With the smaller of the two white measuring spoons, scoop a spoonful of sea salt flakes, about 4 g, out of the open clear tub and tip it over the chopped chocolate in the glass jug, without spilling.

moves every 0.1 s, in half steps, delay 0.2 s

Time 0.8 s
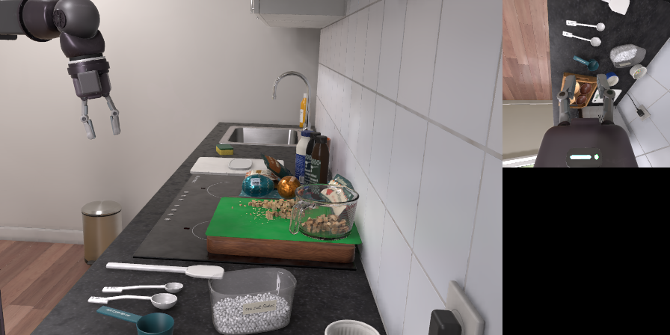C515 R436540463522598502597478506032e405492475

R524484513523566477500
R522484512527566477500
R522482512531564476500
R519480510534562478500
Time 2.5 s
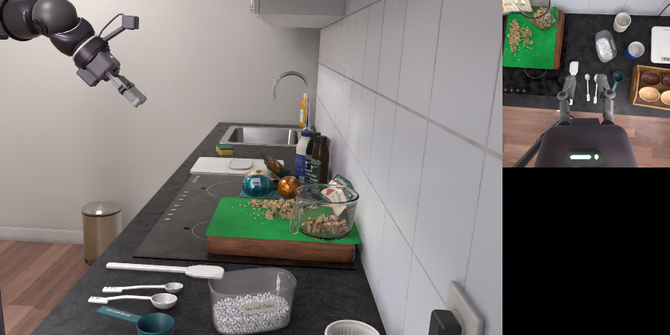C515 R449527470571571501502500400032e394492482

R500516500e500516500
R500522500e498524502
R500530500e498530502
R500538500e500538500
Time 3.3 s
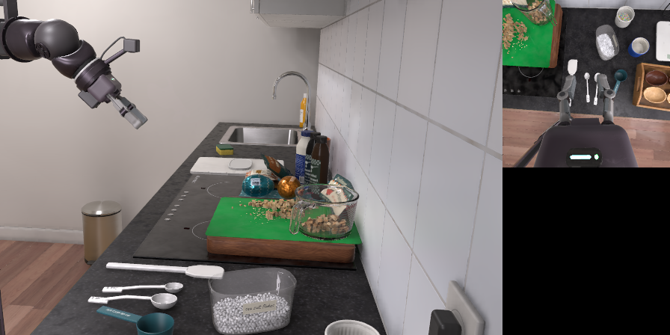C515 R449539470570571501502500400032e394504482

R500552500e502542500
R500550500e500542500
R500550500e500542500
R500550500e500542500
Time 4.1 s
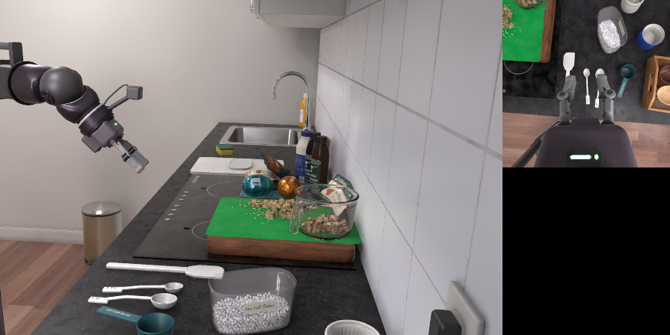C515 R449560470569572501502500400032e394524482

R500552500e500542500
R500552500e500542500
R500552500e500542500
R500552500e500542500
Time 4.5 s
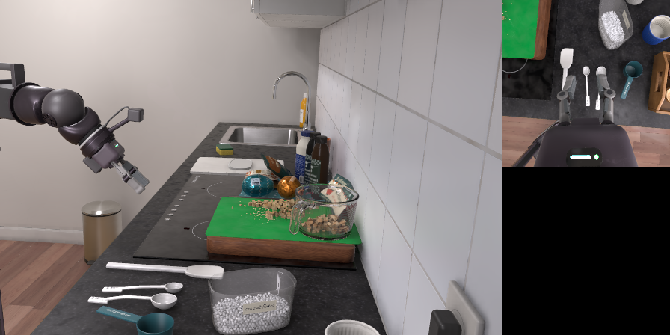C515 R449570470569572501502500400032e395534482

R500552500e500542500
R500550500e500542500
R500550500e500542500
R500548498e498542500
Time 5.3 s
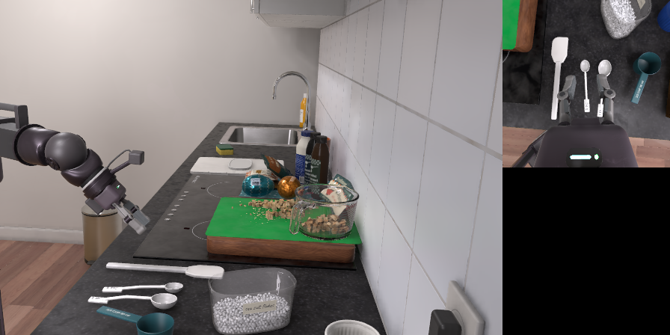C515 R449590470569572501502500400032e394554482

R500550500e500542500
R500550500e500542500
R500550500e500542500
R500546500e498544500
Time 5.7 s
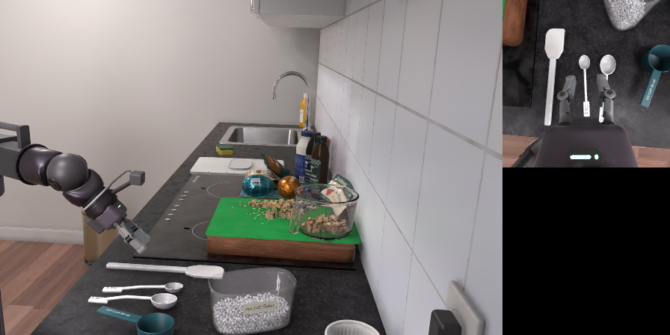C515 R449600470569572501502500400032e394564482

R500540500e496542500
R500530500e496534500
R500520500e498522500
R500510500e498512500
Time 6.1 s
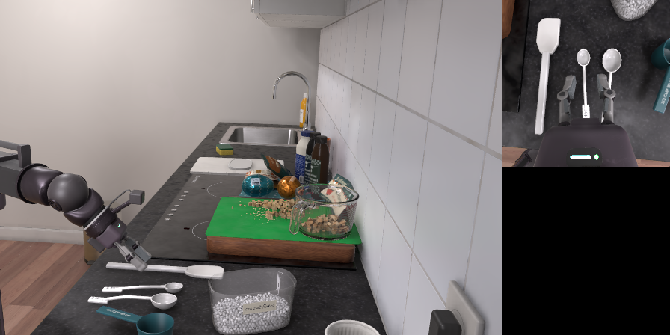C515 R449608470571571501502500400032e394574482

Re498504500
hold
hold
hold
R500506500e498508500
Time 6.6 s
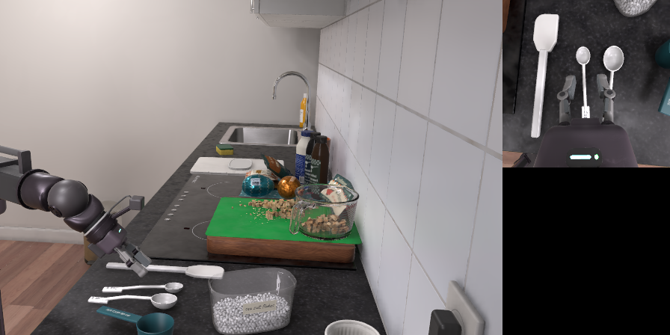C515 R449609470571571501502500400032e394575482

R500520500e498522500
R500536500e500534500
R500544500e500542500
R500542500e498544500
R500530500e498532500
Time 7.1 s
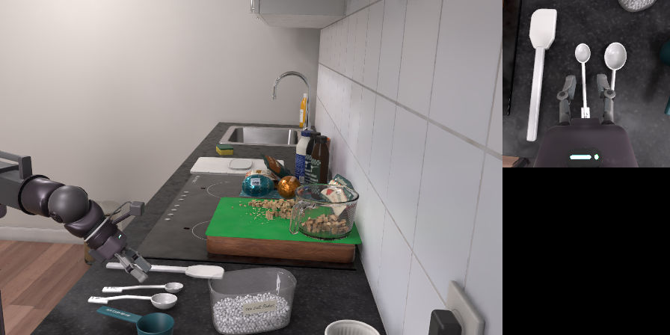C515 R449615470570571501502500400032e394582482

R500514500e498516500
hold
hold
R495500505500500500490
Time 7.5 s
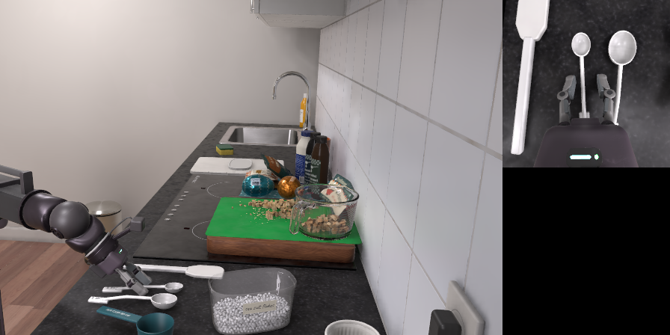C515 R449620470571571501502500400032e394586482

R491500511500500500468
hold
hold
hold
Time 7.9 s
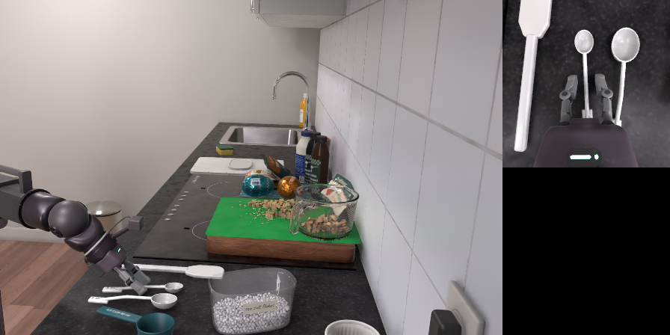C515 R448620471571571501502500400016e393586484

hold
hold
hold
hold
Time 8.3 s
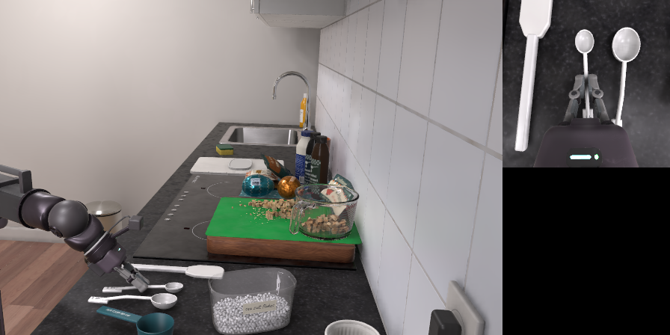C515 R448620471571571501502500400005e393586483

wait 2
R500496500
R500488500e500488500
R500476500e500476500
R500464500e500466500
R500452500e498458500
R500444500e494456501
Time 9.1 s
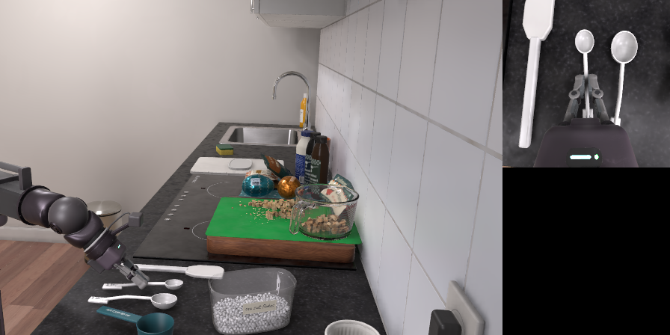C515 R448617471571571501502500400005e393581483

R500446500e496456500
R500448500e498458500
R500446500e498456500
R500448500e498458500
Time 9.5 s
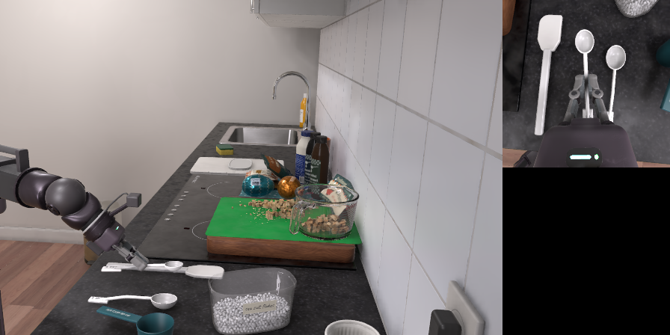C515 R448606471572570501502500400005e392571484

R500448500e498458500
R500450500e500458500
R500448500e498458500
R500448500e498456500
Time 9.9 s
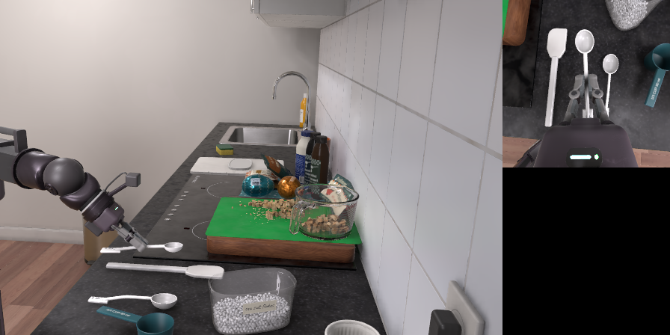C515 R448596471572569501502500400005e392561484

R500448500e498458500
R500448500e498458500
R500454500e502458500
R500464500e504460500
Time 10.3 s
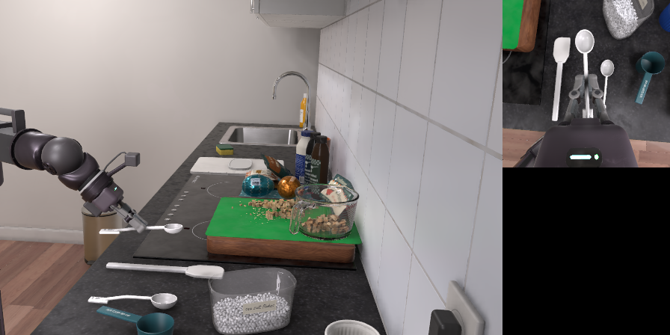C515 R448586471572569501502500400005e392551484

R500480500e504476500
hold
hold
hold
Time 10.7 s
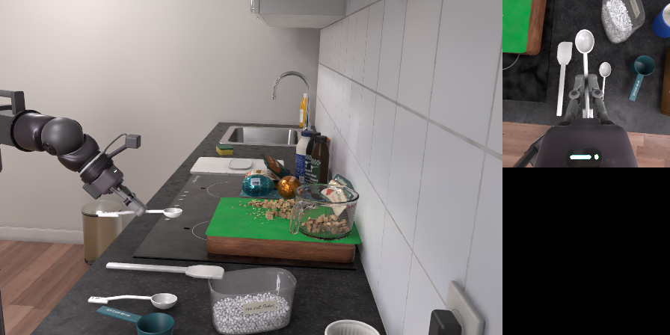C515 R448580471571571501502500400005e393545484

hold
R511500491498498500500
R524502479
R540508467497496506500
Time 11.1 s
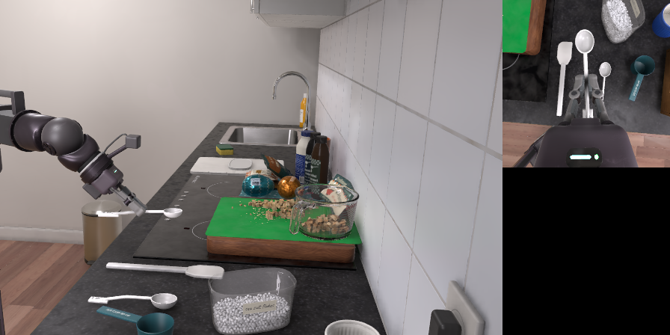C515 R449580471571571501502499400005e394545483

R551514458495494513500
R558522449494494521500
R560526446493494527500
R556528449492492531500
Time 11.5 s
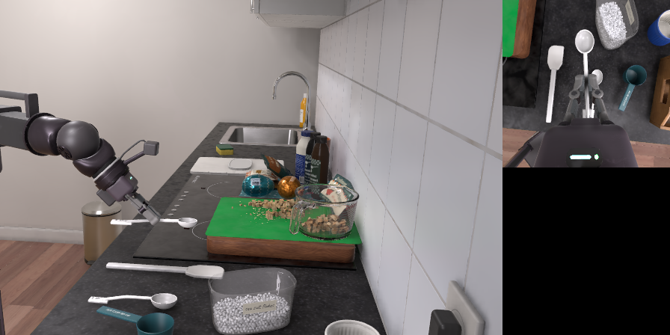C515 R459583461564577502506497400005e407546474

R555530451492492533500
R553530453494492535500
R549526456494492535500
R545522458492492535500
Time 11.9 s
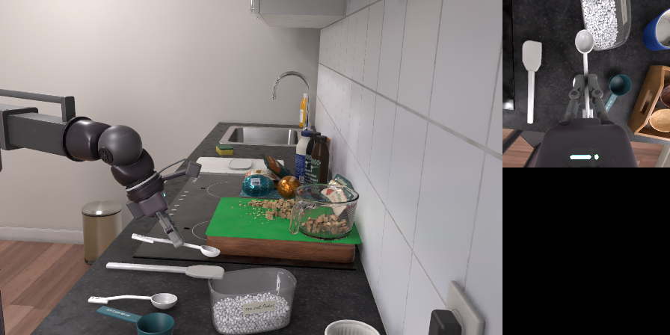C515 R471589450543590501514494401005e429545463

R544518462492492537500
R539514473493494541500
R532510484493494541500
R523504493493494541500
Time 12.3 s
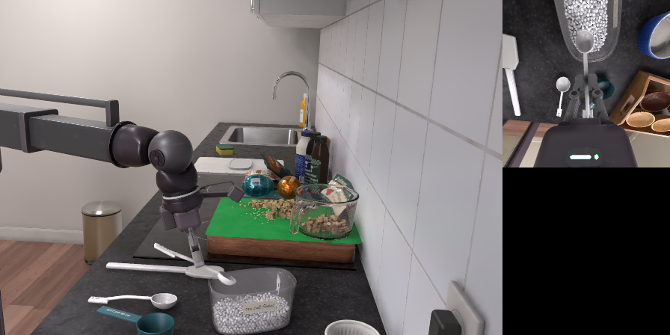C515 R481594442515599497521494402005e452545456

R518498498493494541500
R518492502493494541500
R521486504493496541500
R519482504493498539500
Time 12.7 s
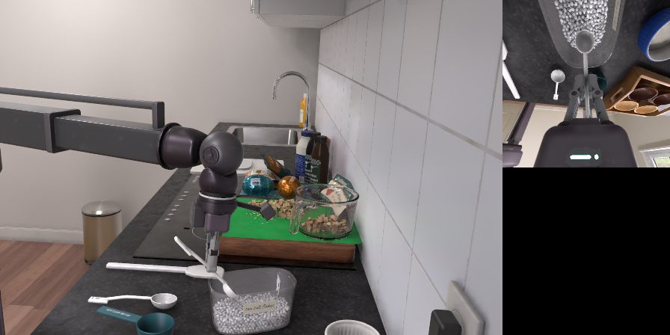C515 R485593441484598492527497404005e471545456

R517480504494498533500
R512484501495498525500
R508488501498500516500
R504492502499500508500
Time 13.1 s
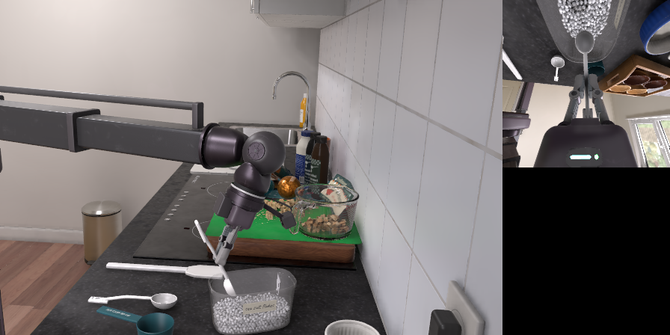C515 R489590442460591487529499404005e486545458

hold
hold
hold
R500502500
R500510500e500512500
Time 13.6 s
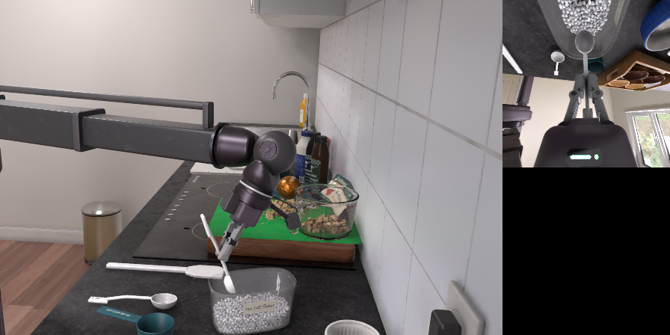C515 R490589442457589487529500404005e489545459

R500526500e500526500
R500538500e500538500
R500540500e500540500
R500530500e500530500
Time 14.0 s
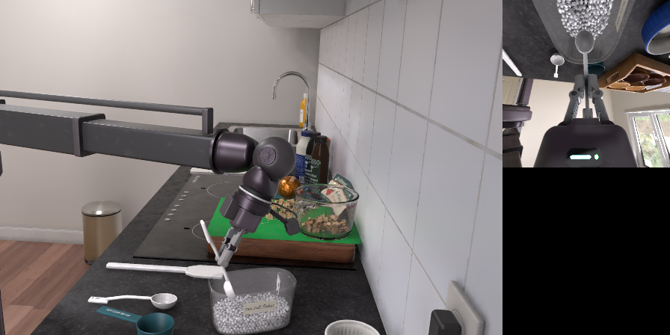C515 R490594442457589487529500404005e488550459

Re500514500
R500502500
hold
hold
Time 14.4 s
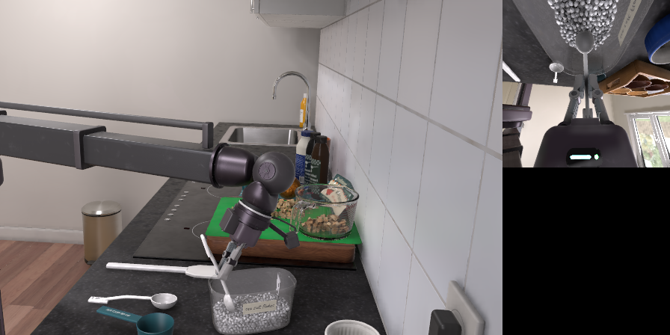C515 R490598442457589487529500404005e488554459

R500504500502500496500
R502508500503500490500
R504514502506500479500
R508518503509500473500
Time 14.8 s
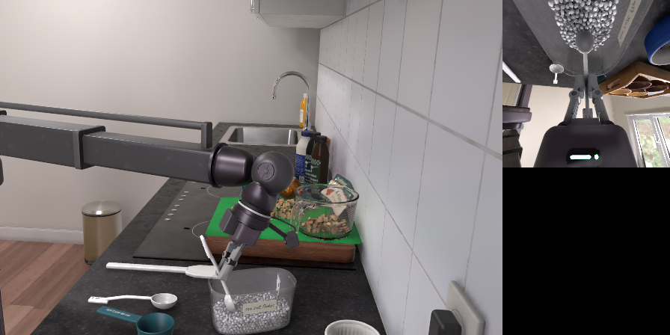C515 R490599442460591488529500404005e487554458

R511516505510500469500
R515514504510500469500
R519510504510500469500
R521506506509500471500
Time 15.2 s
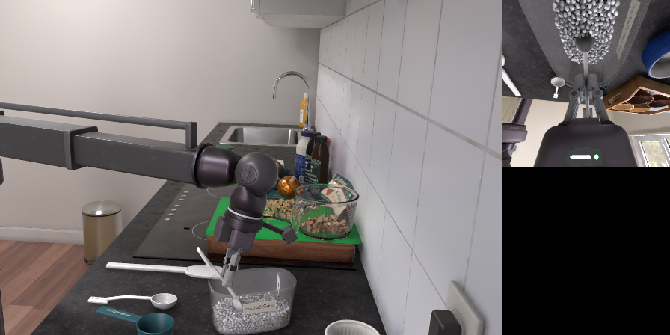C515 R492602443481598494529500404005e479554456

R521504508509500471500
R521500508509500471500
R517498506509500471500
R515494504510500469500
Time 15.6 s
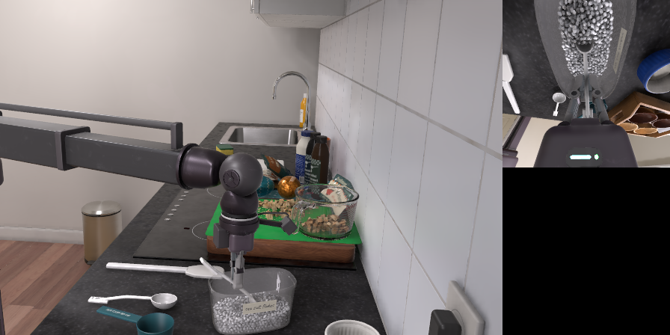C515 R497603444503600501529500404005e473554455

R510490503510500469500
R504488500509500471500
R502488500507500477500
R500492500504500485500
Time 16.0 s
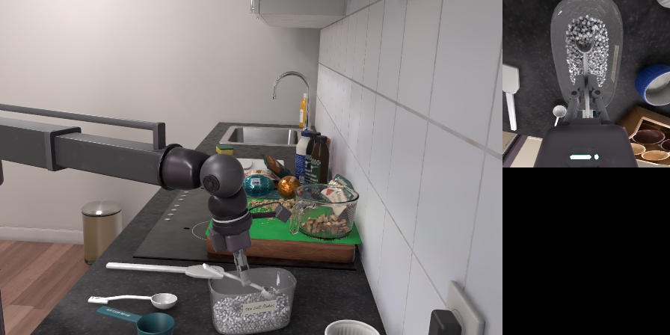C515 R499601445526596508529500404005e465554453

R500496500501500492500
hold
hold
hold
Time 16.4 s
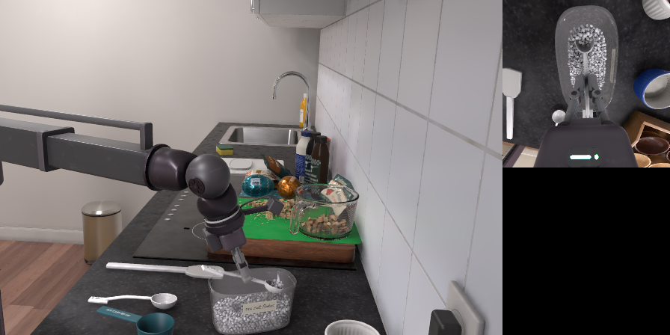C515 R499600445533594510529499404005e462554452

R500492500e502492498
R500478500e502478498
R500462500e500464498
R500450500e500458498
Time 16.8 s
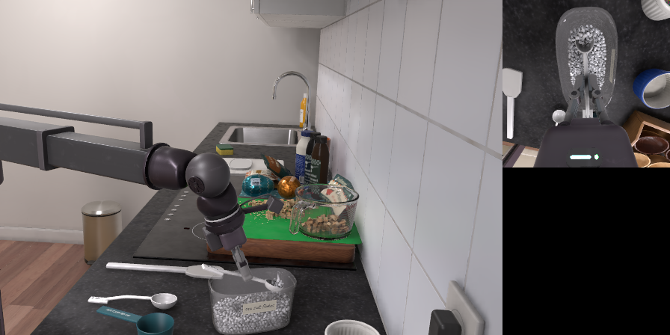C515 R499598445533594510529499404005e462552452

R500442500e496456497
R500444500500500502500e496456497
R500446500e500456498
R500452500e502458500
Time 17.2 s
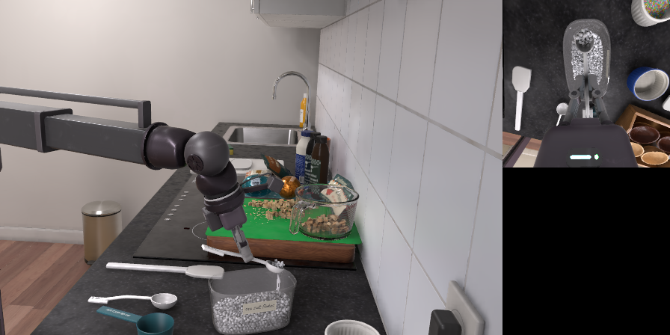C515 R499588445534593510529500404005e461542452

R500464500e504464502
hold
hold
hold
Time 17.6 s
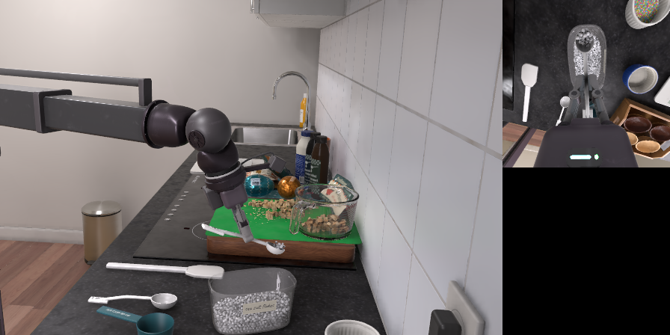C515 R499580445533594510529500404005e462535452

hold
hold
R500502500498498504500
R500506500497496510500
R500510500494494519500
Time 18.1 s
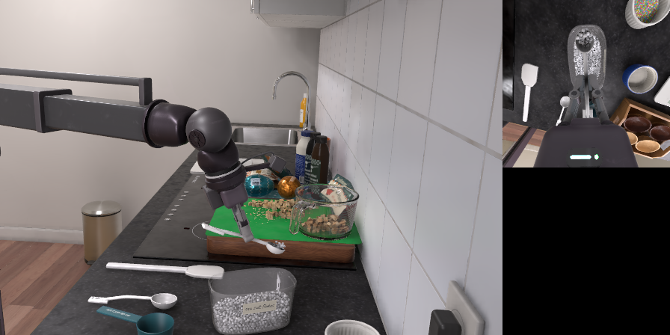C515 R499581445532594509529500404005e463535452

R500510500491492523500
R502510500489490527500
R502508500488490532500
R502504500488490532500
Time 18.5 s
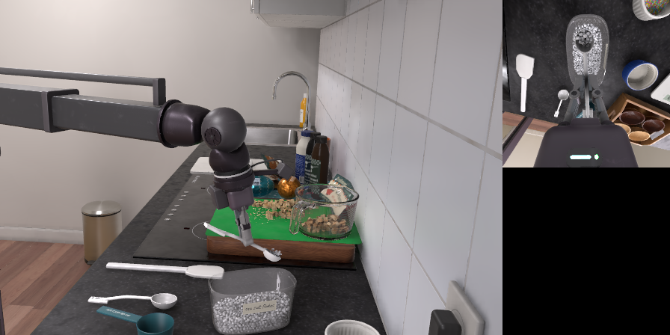C515 R499583445515599505535500406005e471535454

R502500500486488532500
R504496502486488532500
R506492501486488532500
R506490501483488530500
